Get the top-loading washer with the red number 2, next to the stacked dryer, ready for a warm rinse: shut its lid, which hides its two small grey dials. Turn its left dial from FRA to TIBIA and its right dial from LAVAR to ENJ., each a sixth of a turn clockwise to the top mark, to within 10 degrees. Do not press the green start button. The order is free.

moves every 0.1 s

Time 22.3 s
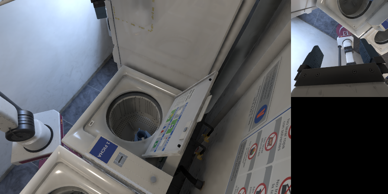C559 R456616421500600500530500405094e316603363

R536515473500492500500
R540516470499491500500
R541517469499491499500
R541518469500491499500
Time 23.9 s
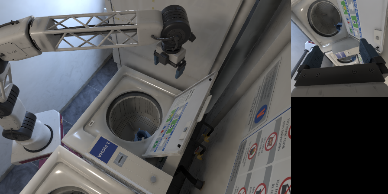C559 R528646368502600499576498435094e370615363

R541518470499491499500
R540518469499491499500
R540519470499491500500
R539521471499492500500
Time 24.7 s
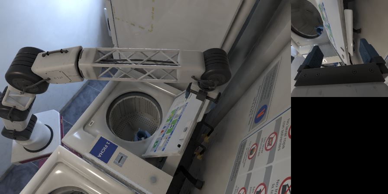C559 R559665345503600499588497452094e402631355

R517535487
R509530494
R503524498
R500513500
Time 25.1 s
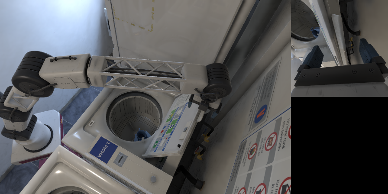C559 R564678341503600499588496452094e406635353

R500506500
hold
hold
R493497504500500500460
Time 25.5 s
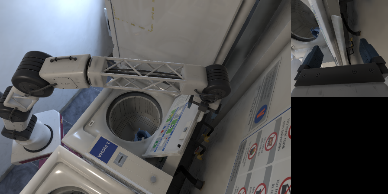C559 R564679341503600498588496452094e406635353

R486494508500500500460
R477490513499500499460
R470489517
R461487521499500498460
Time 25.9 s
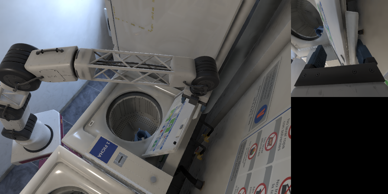C559 R555676347504600498587495452075e396628356

R455490525499500498472
R452493527499500498500
R452495527499500498500
R451497527498500497500
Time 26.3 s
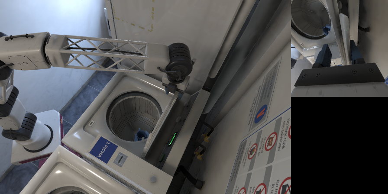C559 R533672359509600495587490452047e375618360

R451501527498500497500
R452504526498500496500
R453507526497500495500
R453510526497500495500
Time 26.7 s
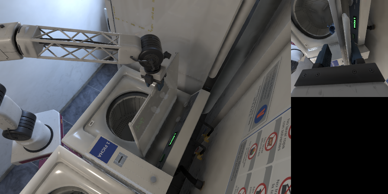C559 R514674369515599492586483452047e352610363

R454512526497500494500
R455515525497500494500
R456518524497500494500
R457521524496500494500
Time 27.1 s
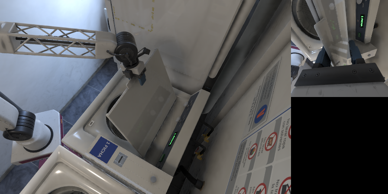C559 R492681381525596486584472454047e330607363

R458524523496500494500
R460527523497500494500
R461530522497500494500
R463532521497500494500
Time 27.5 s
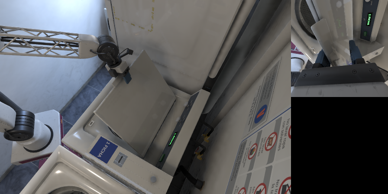C559 R475694391534592481581461455047e314607361

R464534520497500494500
R466537518497500494500
R468539517497500494500
R471540517497500494500
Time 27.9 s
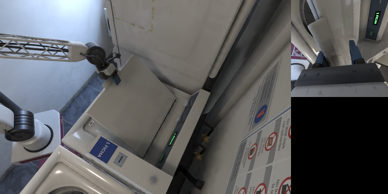C559 R460710398542588477577452458048e304608358

R473542516497500495500
R475544515497500495500
R477546513497500495500e505502501
R478547512498500496500
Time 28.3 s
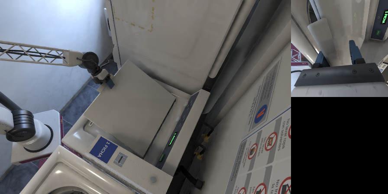C559 R449730405549583473573444460048e303610357

R480548511498500497500
R482549511498500497500
R484549510499500497500
R486544508499500498500
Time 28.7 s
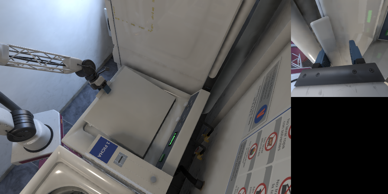C559 R441752409553580471570440461048e309613360

R489537507499500499500
R493528505
R496519503500500500500
R499509502
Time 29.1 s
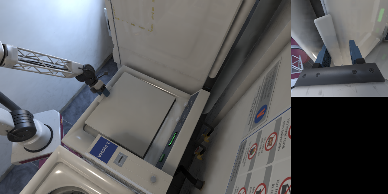C559 R438762411554579470569439462048e315616364

R500502501500500500500
hold
R502497500
R501497501
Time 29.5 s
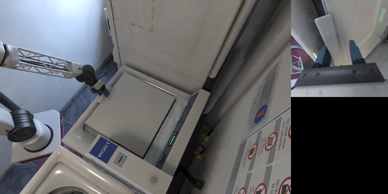C559 R438764411554579471569439462048e315616364

R494497506
R488497511
R485494512
R488490508
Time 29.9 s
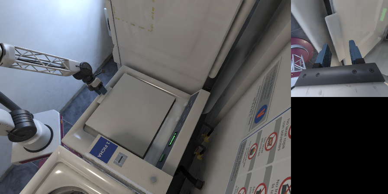C559 R432762415554579470569438462047e313616363

R497484502
R508480495
R522486488
R531498483
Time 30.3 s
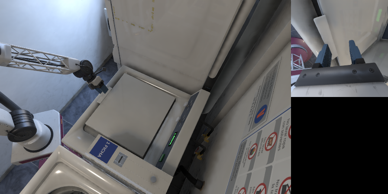C559 R438756412554579470569439462047e311615361

R529511484
R522520488
R511523493
R504520498
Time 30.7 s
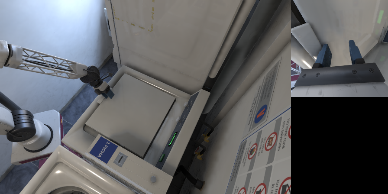C559 R445762408554579470569439462047e319616366

R501517500
R501516500
R501511500
hold
hold
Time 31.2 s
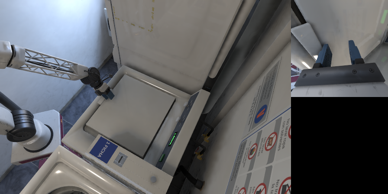C559 R445766408553579471570439462045e321617367

R504497498500500499519
R508485496499499499500
R521474492494497499500
R534471487490494499500
